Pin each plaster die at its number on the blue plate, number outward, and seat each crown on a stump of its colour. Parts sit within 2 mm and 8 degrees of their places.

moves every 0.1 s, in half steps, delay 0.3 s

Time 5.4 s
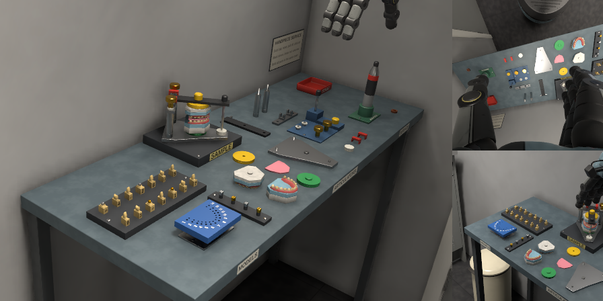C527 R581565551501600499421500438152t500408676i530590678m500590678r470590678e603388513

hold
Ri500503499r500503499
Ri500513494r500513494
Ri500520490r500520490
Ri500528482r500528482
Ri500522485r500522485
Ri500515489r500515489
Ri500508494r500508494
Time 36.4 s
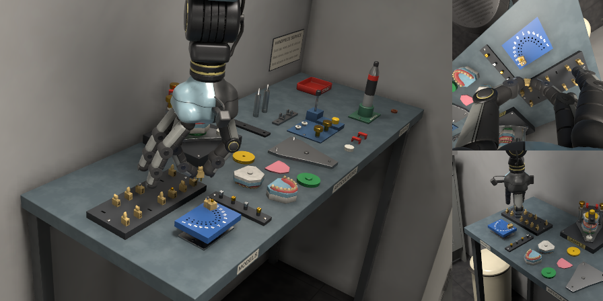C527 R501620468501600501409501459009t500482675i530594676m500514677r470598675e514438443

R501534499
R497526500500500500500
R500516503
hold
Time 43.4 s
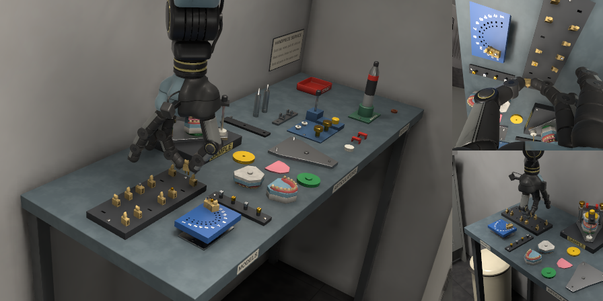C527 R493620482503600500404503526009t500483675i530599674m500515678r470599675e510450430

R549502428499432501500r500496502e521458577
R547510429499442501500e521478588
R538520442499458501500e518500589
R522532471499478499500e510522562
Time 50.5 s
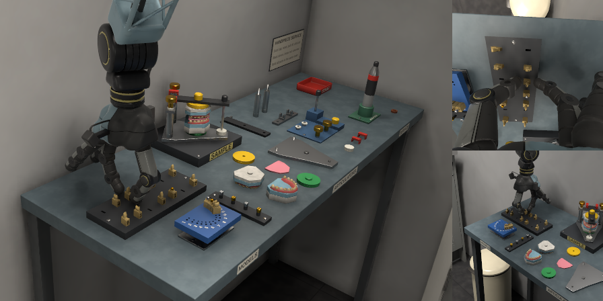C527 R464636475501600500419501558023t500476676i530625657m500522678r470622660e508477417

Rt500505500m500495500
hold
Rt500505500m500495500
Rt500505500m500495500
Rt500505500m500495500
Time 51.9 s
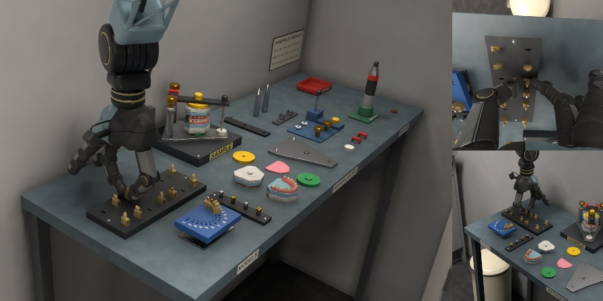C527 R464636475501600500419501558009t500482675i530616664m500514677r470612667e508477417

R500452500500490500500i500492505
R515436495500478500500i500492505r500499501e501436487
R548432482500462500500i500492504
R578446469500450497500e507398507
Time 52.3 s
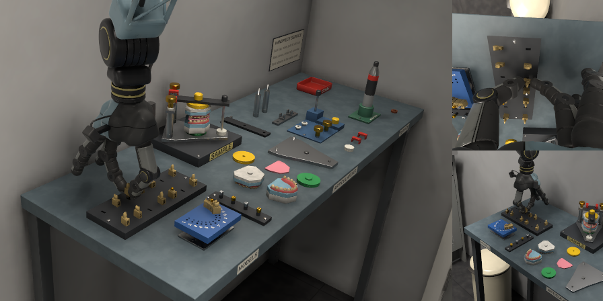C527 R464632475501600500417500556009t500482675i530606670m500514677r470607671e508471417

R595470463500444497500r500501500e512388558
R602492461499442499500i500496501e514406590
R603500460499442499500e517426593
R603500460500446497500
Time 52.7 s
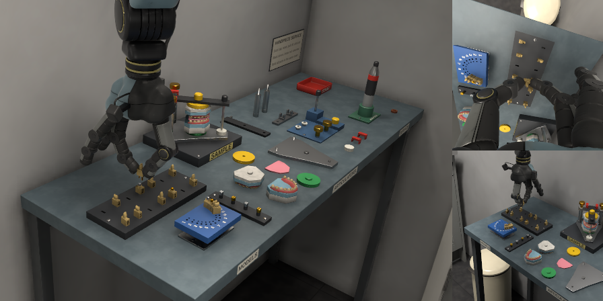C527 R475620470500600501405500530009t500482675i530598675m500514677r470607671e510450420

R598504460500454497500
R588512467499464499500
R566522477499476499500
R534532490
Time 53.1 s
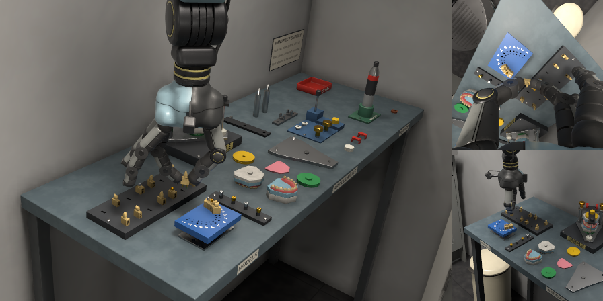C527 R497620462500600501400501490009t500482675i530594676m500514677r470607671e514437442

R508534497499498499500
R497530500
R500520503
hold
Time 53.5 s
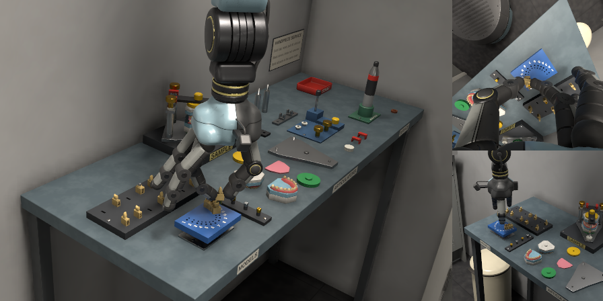C527 R508625458501600501403501476009t500482675i530594676m500514677r470607671e516441457

hold
R500500500
hold
hold
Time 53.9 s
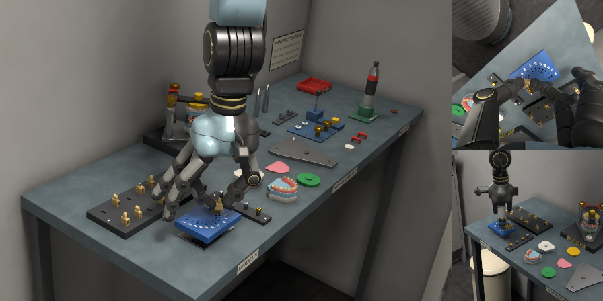C527 R508628459501600501403501476009t500482675i530594676m500514677r470607671e516443458

hold
R501502501
R500504503
R502504504
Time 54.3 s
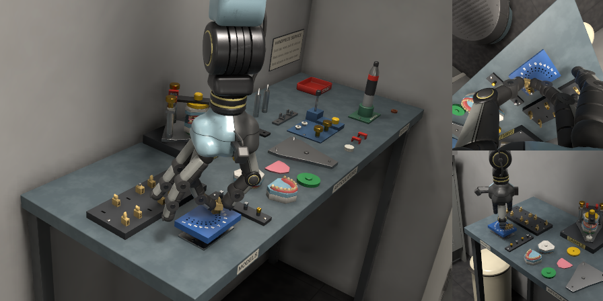C527 R508628459501600501403501476009t500482675i530594676m500514677r470607671e516443458

R500506503
R500508503
R500510500
R500510500
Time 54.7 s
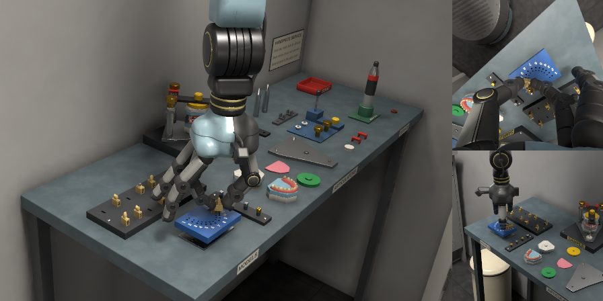C527 R508629459501600501403501476009t500482675i530594676m500514677r470607671e516444459

R500510500
hold
R500502500
hold
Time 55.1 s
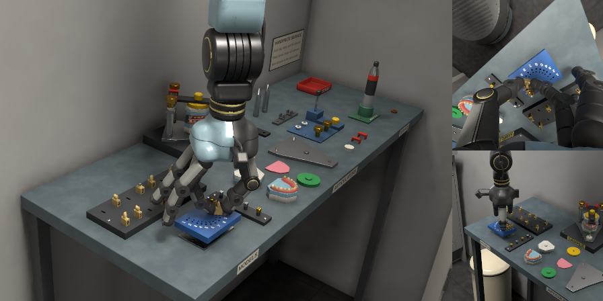C527 R508631459501600501403501476009t500482675i530594676m500514677r470607671e516446459

hold
hold
hold
hold
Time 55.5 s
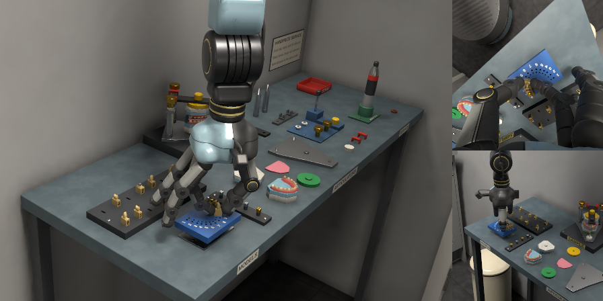C527 R508632459501600501403501476009t500482675i530594676m500514677r470607671e516447459

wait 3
Rt500507497m500490496
Rt500501500m500498500r500501500
Rt500499500m500501500
hold
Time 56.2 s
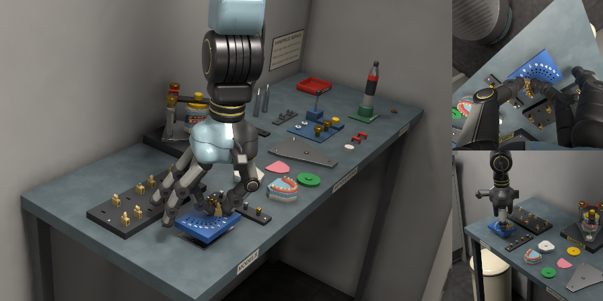C527 R508632459501600501403501476009t500482675i530594676m500514677r470607671e516447459

Rt500499500m500500499r500501500
Rt500499500m500500499r500498501
Rt500495500i500504498m500504500r500501499
Rt500495500m500505500
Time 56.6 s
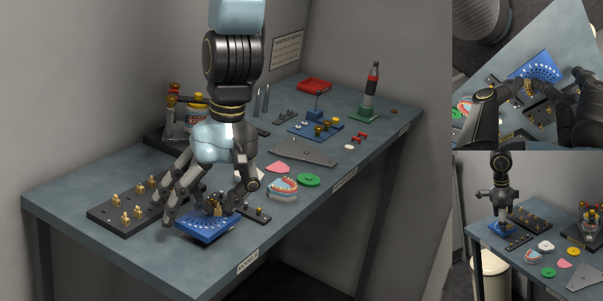C527 R508632459501600501403501476013t500480675i530594676m500517678r470608670e516447459

Rt500495500m500504500r500506496
Rt500496500m500501500
R501490501
R501468501
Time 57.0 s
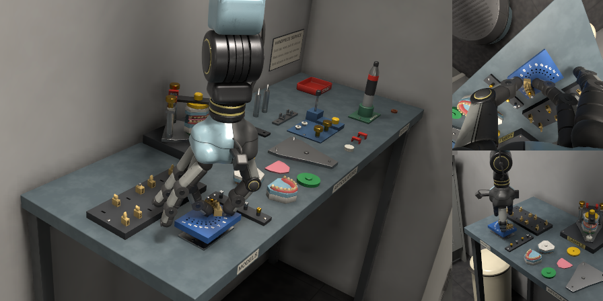C527 R508632459501600501403501476021t500477675i530597674m500521677r470603673e516447459

R490456499500506500500t500501500i500510495r500507496
R464464494499522499500i500518490m500501500r500513490
R440476491500534497500r500511492e477492382
R426488488500540497500i500517489m500502501r500510492e478506380
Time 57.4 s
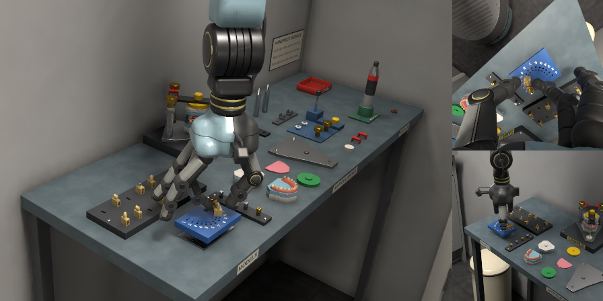C527 R507626459501600501403501477023t500474675i530599673m500520677r470606672e516441457

R422496490501548499500i500511492r500510492e481522386
R419502490501554499500i500508493e482538387
R413504487501558499500e487550391
R406506486501562499500i500501499r500502498e490562403
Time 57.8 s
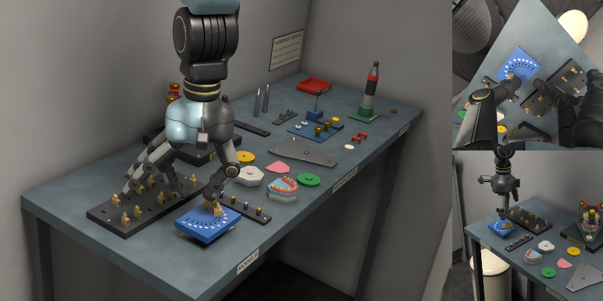C527 R493623458502600500400502506023t500476675i530620661m500522678r470619662e512442434

R408516487500556500500i500505496e493570422
R415530491500546500500i500505496
R445546495500530500500r500501499
R474552498
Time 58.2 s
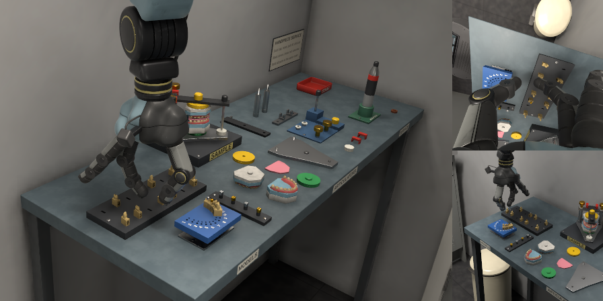C527 R474625455504600499412504547023t500476675i530621660m500522678r470624658e510455413

R496544502
R501532501
R501518501500500503500i500502498
hold
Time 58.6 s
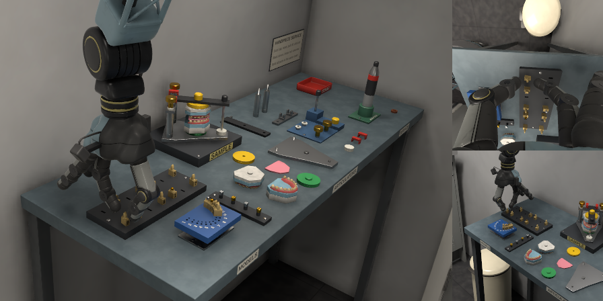C527 R466634454505600498419505558023t500476675i530623658m500522678r470625657e509468410

hold
Ri500502498m500500501
Rt500503500m500496500
Ri500502498
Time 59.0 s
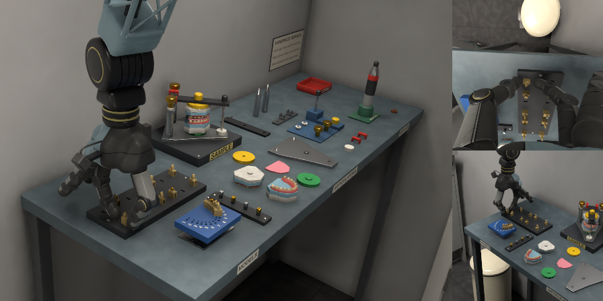C527 R466636454504600499419504558023t500476675i530623659m500521678r470625657e509470412

Rt500504501m500495500
Rt500504500m500495500
Rt500504500
Rt500505500m500496500
Rt500501500m500497499
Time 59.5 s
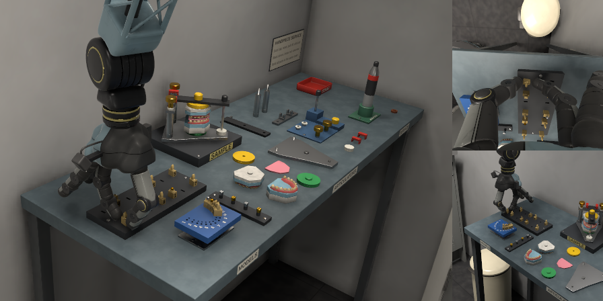C527 R466636454503600499419504558016t500479676i530622659m500517678r470625657e509469412

Rt500505498i500499500m500490496r500495504
Rt500510496i500496503m500483493r500493506
Rt500512495i500493506m500482492r500493506
R501496501t500512495i500494505m500482492r500492506
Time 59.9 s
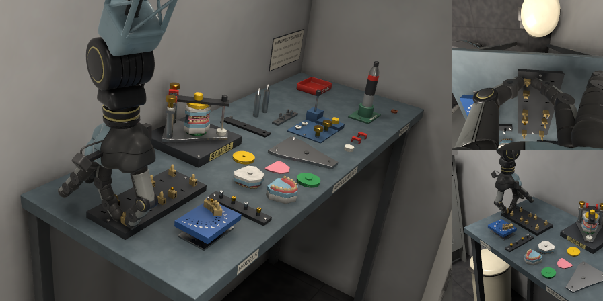C527 R466636454503600499419504558012t500481676i530622659m500516678r470625657e509469412

R500490500i500495503r500492506
R500486500i500495503r500492506
R500484500i500497502r500492505
R501470501500496500500r500492505
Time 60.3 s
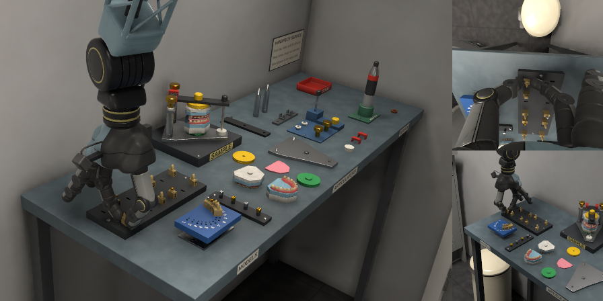C527 R467636454504600498418504558009t500481675i530613667m500514677r470616664e509469412

R503452500500492500500i500503498r500492505e503458491
R523436502500482500500r500492505e507428496
R551430501501470501500e509408511
R584448504501458501500e510408536
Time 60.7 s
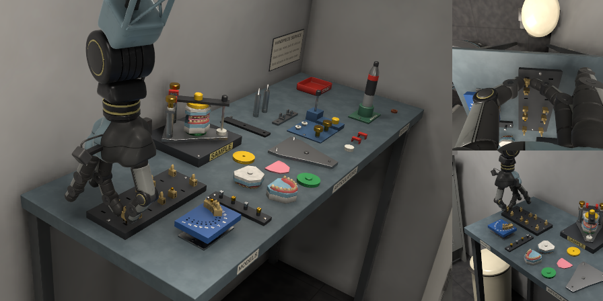C527 R467631454503600499417504556009t500482675i530605672m500514677r470606671e509463411

R608478508500452500500e511420570
R611496508500456500500e510442594
R601500507500462500500e513452606
R592502504500468500500e516466608
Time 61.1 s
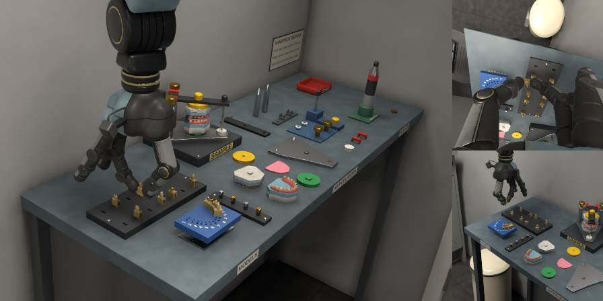C527 R479619454502600500406502535009t500482675i530605673m500514677r470600675e511444419

R582508503499474499500e518484610
R571514506499480499500e521498613
R548524507499488499500e515518586
R521534504e506530552
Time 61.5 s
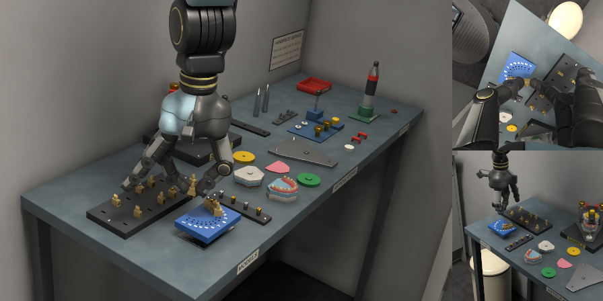C527 R500620456501600501400501509009t500482675i530604673m500514677r470599675e514436443

R504534501e498534526
R499532501e496532516
R503526503500500500500e496526510
hold
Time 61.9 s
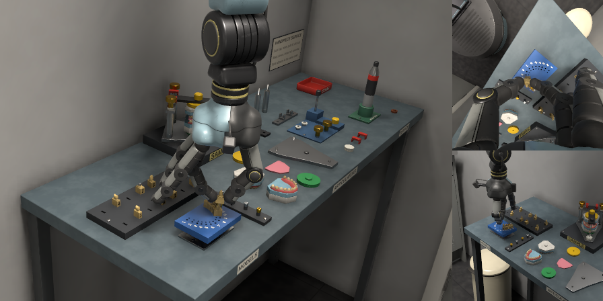C527 R508624456501600500400501501009t500482675i530604673m500514677r470599675e516440456

hold
hold
hold
hold
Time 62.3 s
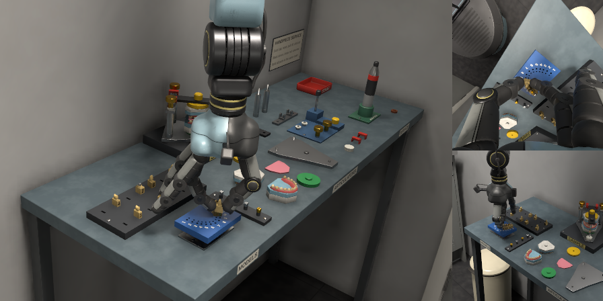C527 R508628457501600500400501501009t500482675i530604673m500514677r470599675e516443457

R500500500
R500502503
R502506504
R502508504
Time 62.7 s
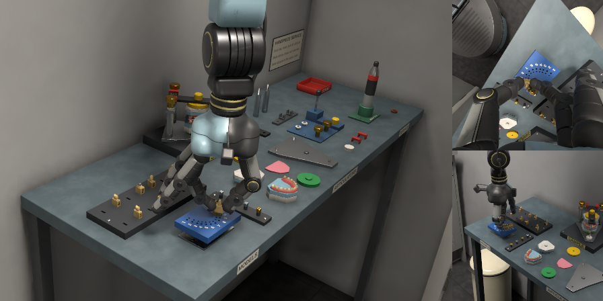C527 R508628457501600500400501501009t500482675i530604673m500514677r470599675e516443457

R501508501
R500510500
R500510500
R500510500
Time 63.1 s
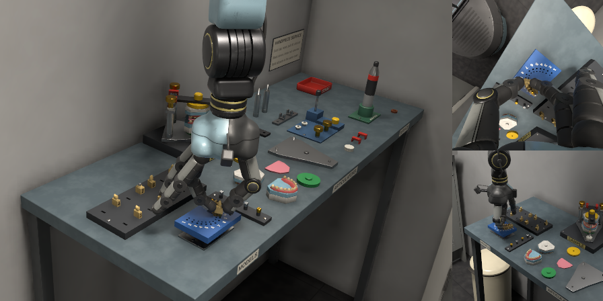C527 R508629457501600500400501501009t500482675i530604673m500514677r470599675e516445458

R500506500
hold
hold
hold
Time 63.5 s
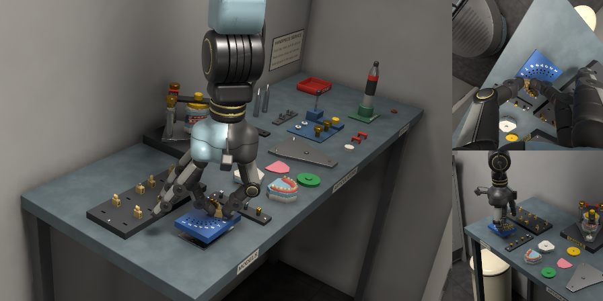C527 R508632457501600500400501501009t500482675i530604673m500514677r470599675e515447458

hold
hold
hold
hold
Rt500511496m500484494
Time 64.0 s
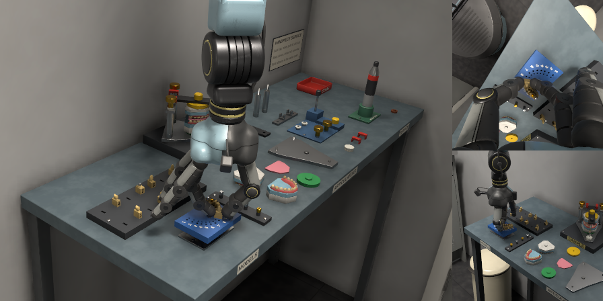C527 R508632457501600500400501501009t500482675i530604673m500514677r470599675e515447458

Rt500505498i500501499m500493497
Rt500499500i500501500m500499500
Rm500501500
Rt500499500i500502499
Rt500499500m500501500
Rt500498500i500501500m500502500r500502499
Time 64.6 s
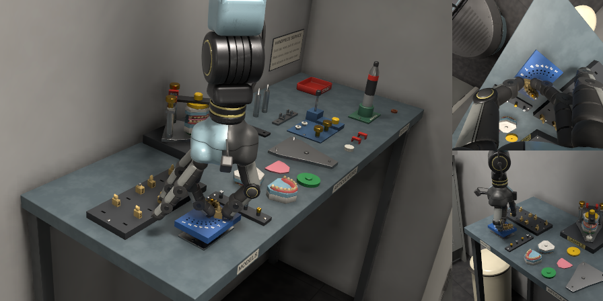C527 R508632457501600500400501501011t500481675i530603673m500515678r470599675e515447458

Rt500495500i500501499m500504499
Rm500504499
hold
Rm500501500
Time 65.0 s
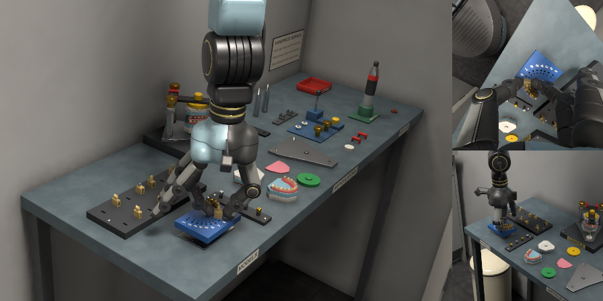C527 R508632457501600500400501501016t500479675i530604673m500518678r470600674e515447459

R500482500
R500458503500502500500t500499500i500505497
R479452522500512500500t500501500i500512492m500501501r500510494
R452466545500524500500i500517488r500514491
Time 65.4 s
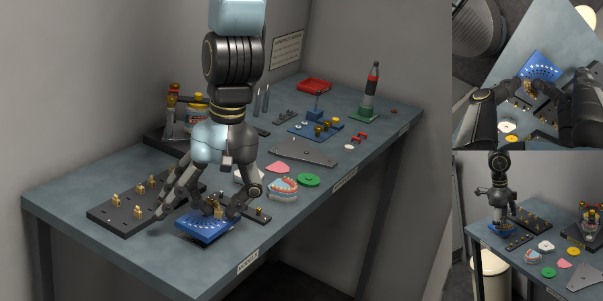C527 R508631457501600500400501501022t500475675i530601675m500520677r470601674e516445458

R423484565500536500500i500513491r500514491
R410498575500546500500i500516487m500501500r500512491
R409504579500550500500i500512490r500510492
R411504583501550501500r500506495e481566447
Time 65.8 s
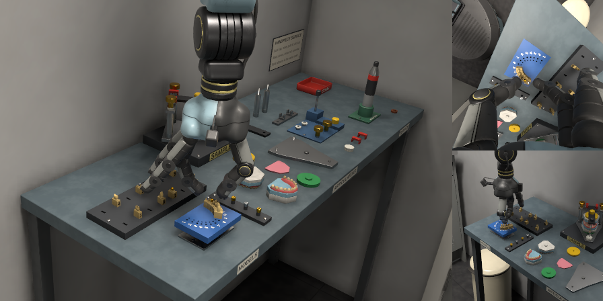C527 R499623466501600500401501517022t500476675i530611668m500521678r470613667e514441446

R416516578501542501500i500507494
R427530566501534501500i500506494r500505496
R452544545501522501500i500503497
R478552523i500505496
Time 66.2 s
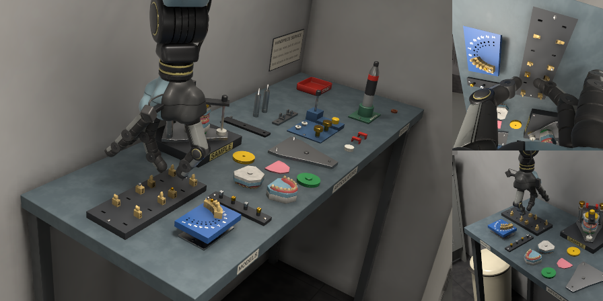C527 R480624482501600500413501550022t500476675i530619662m500522678r470621660e509455434

R497548506i500503497r500503497
R501534501i500503497e500528503
R503520500i500505496e500516497
Ri500503497e500506497
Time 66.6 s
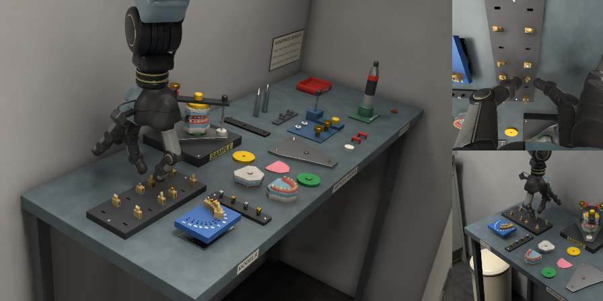C527 R473634488502600500418501558022t500476675i530620661m500522678r470623659e509468436

Ri500503497
R501500501i500505496
Rr500502498
R500500500t500503500m500497500
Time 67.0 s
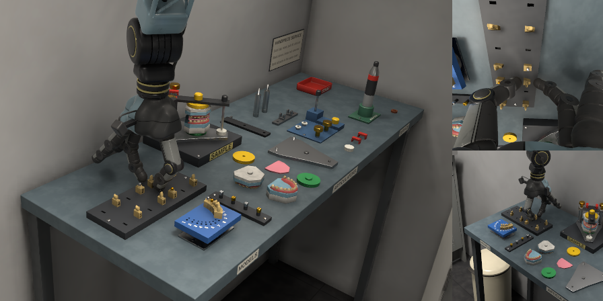C527 R474636488501600500418501558022t500476675i530619662m500522678r470622659e509470435

Rt500504500m500496500
Rm500496500r500503497
Rt500504500m500496500
Rt500504500m500496500
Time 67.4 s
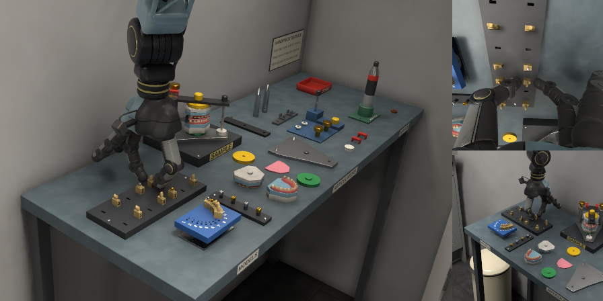C527 R474636488501600500418501558019t500478675i530622659m500520678r470621660e509470435

Rm500496500
Rt500499500m500499500
Rt500504499i500500499m500492497r500502498
Rt500508497i500497503m500486494r500498501
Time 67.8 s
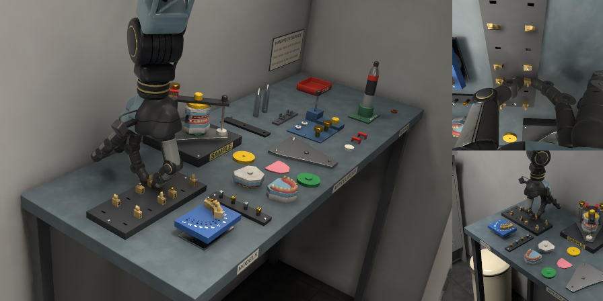C527 R474636488501600500418501558012t500481676i530623659m500517678r470621660e509470435

Rt500512495i500493506m500482492r500494504
R500498500i500492506m500484493r500493505
R500492500t500512495i500492506m500483493r500495504
R500488500i500493505r500498501
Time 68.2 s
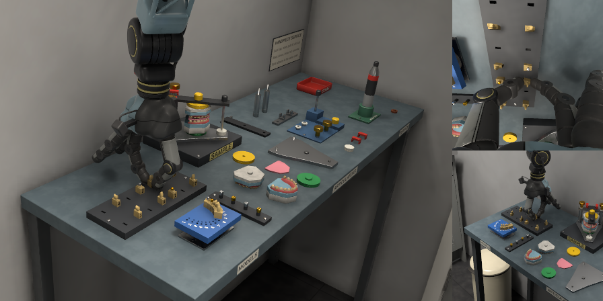C527 R474636488501600500418501558010t500482675i530619662m500514677r470615665e509470435

R500484500t500511496i500493505
R500468500r500501500
R500446500500498500500
R519432482500492500500i500500499
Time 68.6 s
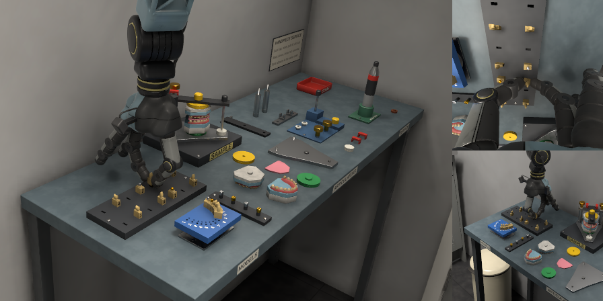C527 R474634488501600500418500558009t500482675i530610669m500515677r470606672e509468435

R545432455500488500500i500501499r500500499
R570452428499484499500i500501499r500496502e511412480
R586478414500482497500i500495503r500495503
R595498408500482497500r500493504
